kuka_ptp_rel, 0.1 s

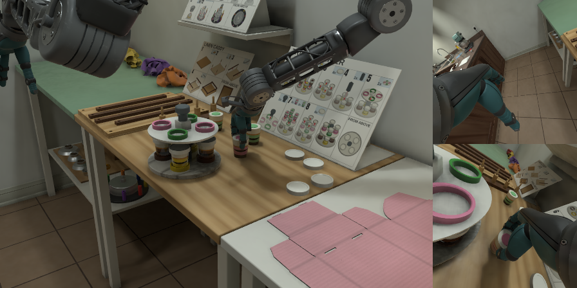R joints -24 24 -26 94 -32 -62 100, 281 -297 48, 0 0 -100, 65 -76 0, 41, tips 15 18 124, 24 74 125, 6 75 125, -10 41 65. L joints 28 15 -32 82 9 -66 31, 632 148 282, 0 0 -100, -100 0 0, 96, tips 15 12 123, 21 -106 124, 4 -106 125, -13 -107 122. Torso joints 768. Base. Camera -246 750 551, 46 -79 -40, -87 -50 -1

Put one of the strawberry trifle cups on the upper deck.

R: GRIP(25.5)
R: SET_thumb({thumb_x 0.4, thumb_y 1.4, thumb_z -0.2})
R: SET_index({index_x -0.2, index_y -1.6, index_z 0.3})
R: SET_middle({middle_x -0.5, middle_y -1.5, middle_z 0.1})
R: SET_ring({ring_x 0.0, ring_y 0.0, ring_z -1.6})
